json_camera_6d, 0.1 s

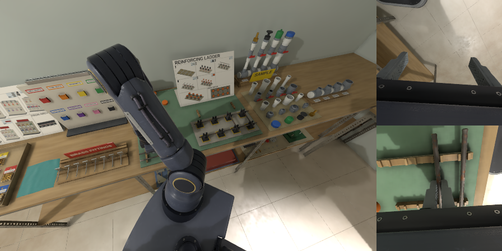R -194 138 782, 0 58 81, 29 78 -56, 7. L -463 494 239, 0 58 81, -41 74 -53, 110. Base. Head -66 54. Camera 745, 0 -58 -81
{"right": {"position": [-0.194, 0.138, 0.782], "rotation": [0.956, -0.239, 0.171, 0.294, 0.777, -0.557], "gripper": 0.007}, "left": {"position": [-0.463, 0.494, 0.239], "rotation": [0.912, 0.334, -0.239, -0.411, 0.742, -0.530], "gripper": 0.110}, "base": [0.000, 0.000, 0.000], "head": [-1.148, 0.950]}

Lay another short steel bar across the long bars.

{"right": {"position": [-0.194, 0.136, 0.780], "rotation": [0.956, -0.239, 0.171, 0.294, 0.776, -0.557], "gripper": 0.000}, "left": {"position": [-0.463, 0.494, 0.239], "rotation": [0.912, 0.334, -0.239, -0.411, 0.742, -0.530], "gripper": 0.110}, "base": [0.000, 0.000, 0.000], "head": [-1.147, 0.950]}
